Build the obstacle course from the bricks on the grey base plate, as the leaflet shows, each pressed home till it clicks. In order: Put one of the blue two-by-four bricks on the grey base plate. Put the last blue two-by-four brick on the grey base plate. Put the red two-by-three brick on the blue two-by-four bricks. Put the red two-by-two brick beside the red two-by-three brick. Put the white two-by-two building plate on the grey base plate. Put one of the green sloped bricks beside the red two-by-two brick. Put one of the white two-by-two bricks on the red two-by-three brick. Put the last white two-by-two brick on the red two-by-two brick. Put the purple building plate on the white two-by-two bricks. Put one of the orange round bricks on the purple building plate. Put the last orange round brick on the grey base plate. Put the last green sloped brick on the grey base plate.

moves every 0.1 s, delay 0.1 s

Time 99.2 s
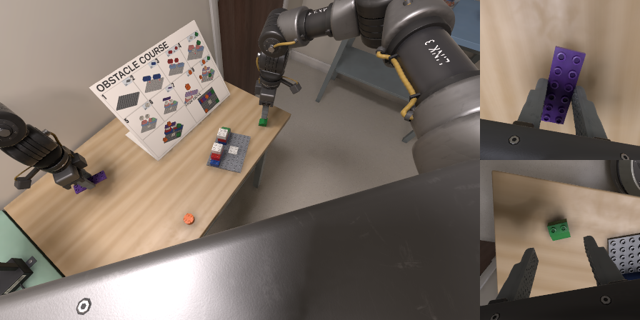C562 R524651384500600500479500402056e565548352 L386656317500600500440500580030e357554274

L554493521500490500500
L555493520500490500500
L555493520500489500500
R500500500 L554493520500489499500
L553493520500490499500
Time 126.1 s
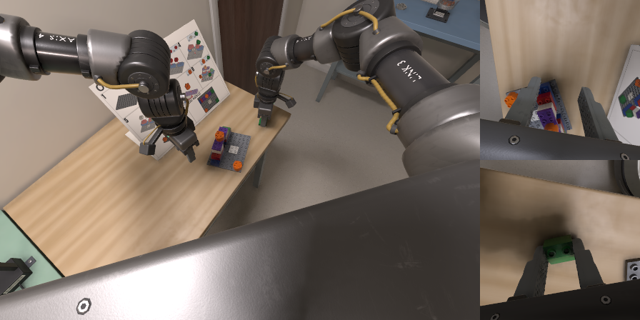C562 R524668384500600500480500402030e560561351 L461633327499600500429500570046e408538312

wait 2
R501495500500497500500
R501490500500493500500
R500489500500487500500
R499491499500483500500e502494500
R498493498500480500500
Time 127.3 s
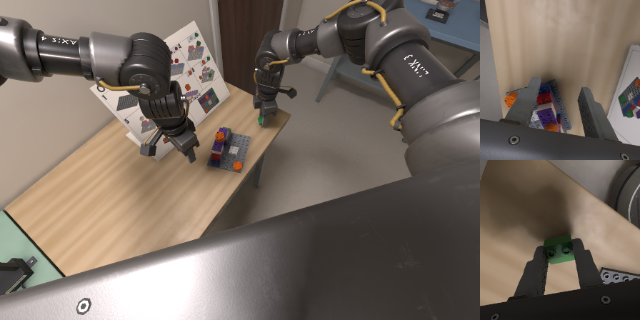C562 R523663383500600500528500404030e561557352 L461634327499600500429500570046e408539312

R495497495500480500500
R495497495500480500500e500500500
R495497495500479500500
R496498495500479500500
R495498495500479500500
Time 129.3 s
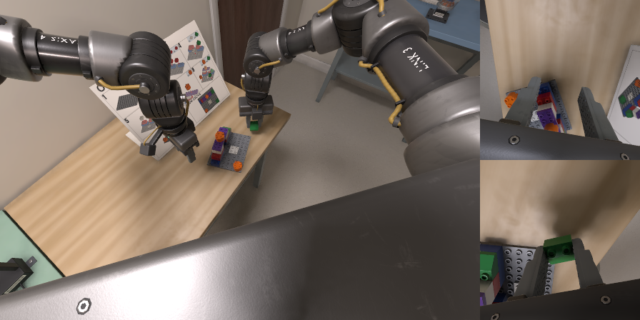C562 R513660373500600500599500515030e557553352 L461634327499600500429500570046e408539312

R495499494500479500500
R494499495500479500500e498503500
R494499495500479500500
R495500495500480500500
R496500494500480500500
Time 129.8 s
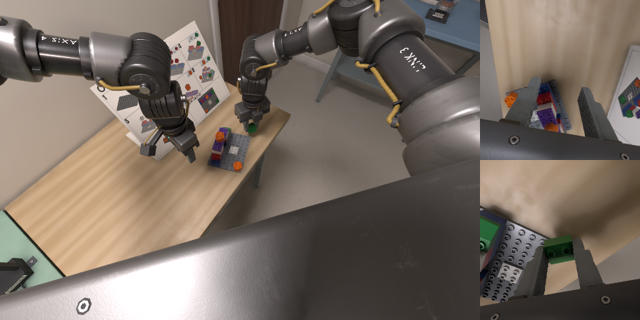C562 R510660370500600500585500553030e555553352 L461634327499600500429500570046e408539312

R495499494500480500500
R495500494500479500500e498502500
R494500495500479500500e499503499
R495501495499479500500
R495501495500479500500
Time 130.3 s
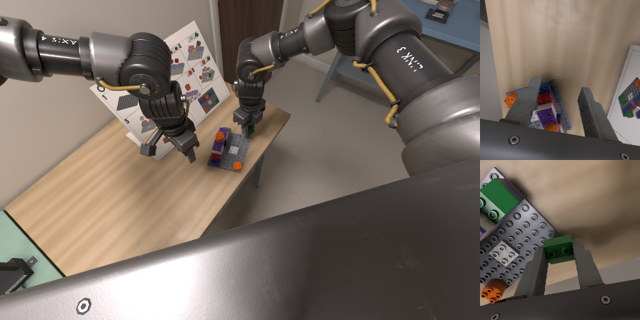C562 R508660367500600500563500577030e553553352 L461634327499600500429500570046e408539312

R495502495500479500500
R495502495500480500500e497501499
R497503496500481500500e500507500
R498505497500483500500
R499510499500489500500
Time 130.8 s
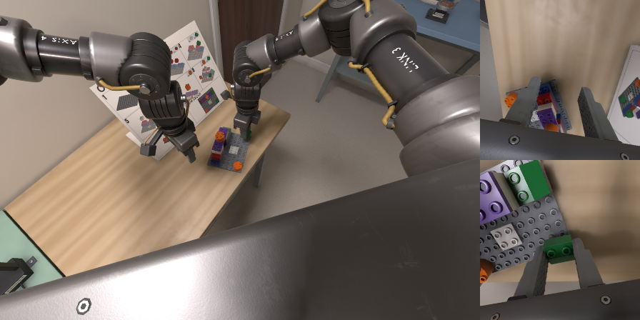C562 R506661365500600500533500595030e552554351 L461634327500600500429500570046e409539312

R499514499500494500500
R500511499
hold
hold
hold
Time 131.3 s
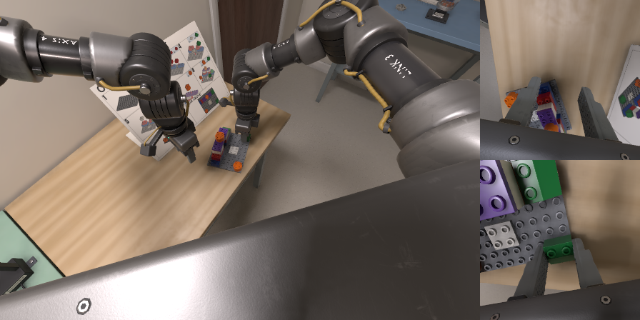C562 R505666365500600500525500597030e550556351 L461634327500600500429500570046e408539312

hold
R500501500
R500502500
R501504500
R501503500
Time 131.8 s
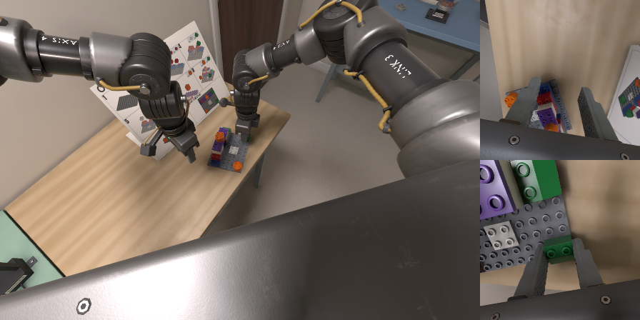C562 R505666365500600500525500597030e550557351 L461634327499600500429500570046e408539312

R501502499
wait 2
R500501500
hold
R500502500
R500503500
R500505500
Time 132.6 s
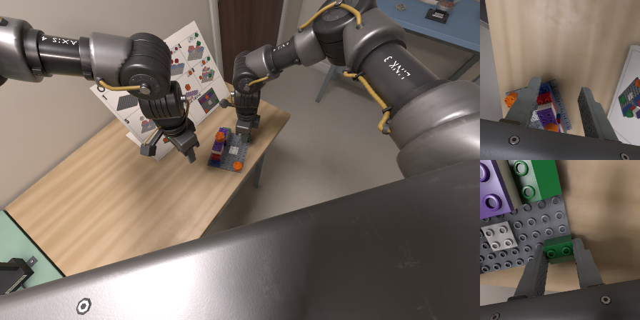C562 R506667365500600500525500597030e550557351 L461634327499600500429500570046e408539313

R500507500499500500500
R500508500
R500509500
R500509500 L500500501
hold
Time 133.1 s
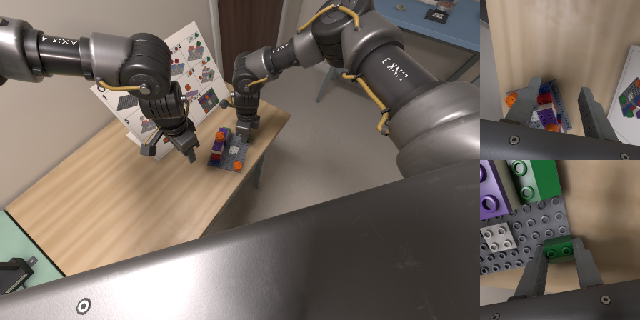C562 R505668366500600500525500597030e550558352 L461634327499600500429500570046e408539313

hold
hold
R500504500
R500500500500500500516
R500499500
hold
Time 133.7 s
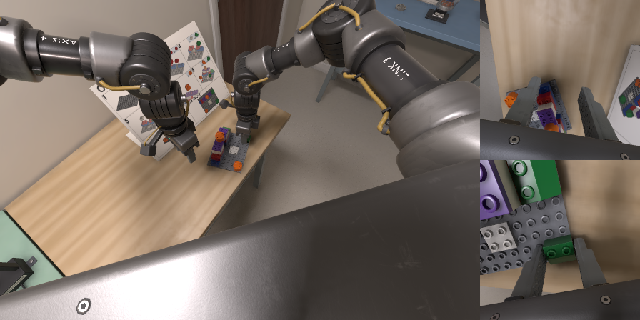C562 R506668365500600500525500597046e550558350 L461634327499600500429500570046e408539312

hold
R500497499
R500489500
R501478499
R509468495
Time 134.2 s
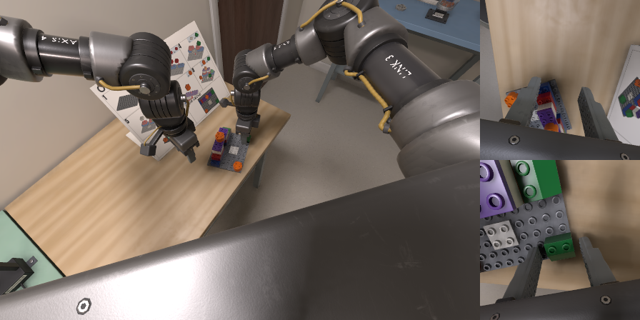C562 R506663365500600500525500597046e551555351 L461634327499600500429500570046e408539312

R519463488
R528462483
R534463479
R537467476e540470496
R537469476
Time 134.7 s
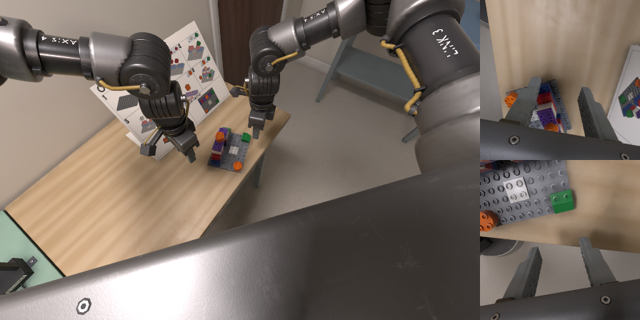C562 R519645357500600501525499597046e568540351 L461634327499600500429500570046e408539312

R535472477499500500500
R531475480
R524482485
R517487489
R509493494
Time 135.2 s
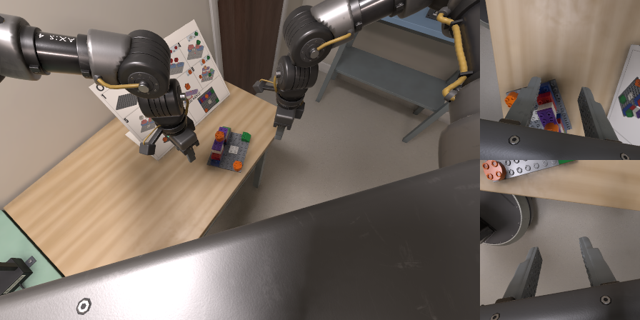C562 R532633348499600500525500597046e583530348 L461633327499600500429500570046e408538312

hold
hold
hold
hold
hold
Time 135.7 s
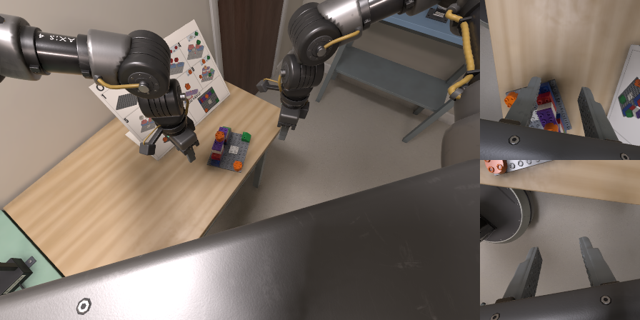C562 R533633347500600500525500597046e585530347 L461633327499600500429500570046e408538312

R500500500
hold
hold
hold
hold
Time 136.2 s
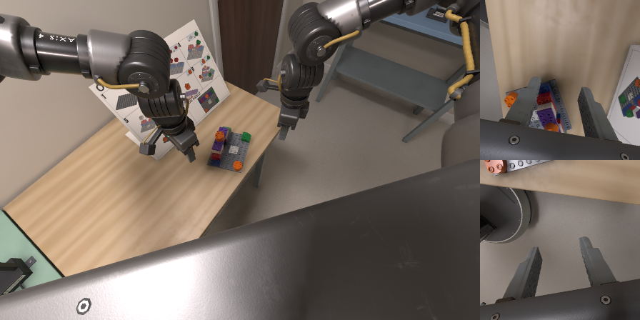C562 R533633347500600500525500597046e585530347 L461633327499600500429500570046e408538312

hold
hold
hold
hold
hold
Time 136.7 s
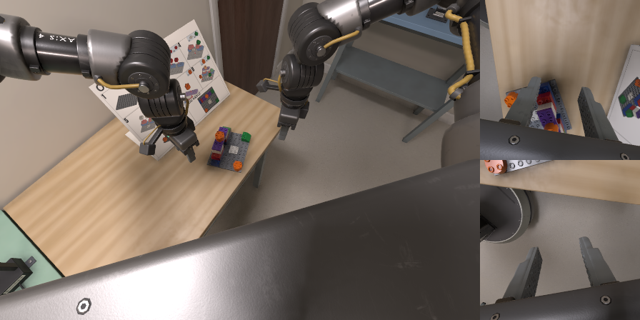C562 R533633347500600500525500597046e585530347 L461633327499600500429500570046e408538312

done
